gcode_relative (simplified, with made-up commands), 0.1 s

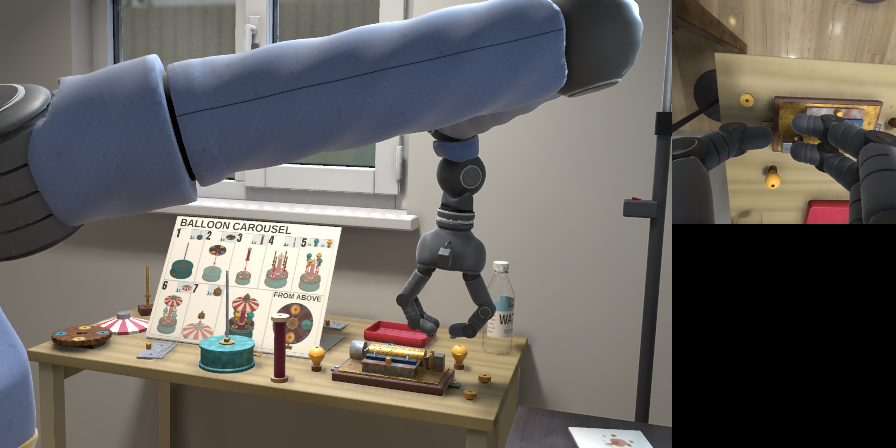R 762 -433 100, 0 8 -100, -10 99 8, 18, tips 0 -23 159, 15 17 161, -15 17 160. Camera -418 -803 446, 89 43 -14, 43 -90 2

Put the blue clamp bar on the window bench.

G91 G1 X0.0 Y2.2 Z0.0 A0.3 B0.2 C-4.0 S15.4
M100 (thumb) 0.0 -2.6 -1.0
M100 (index) 0.0 0.0 -1.2
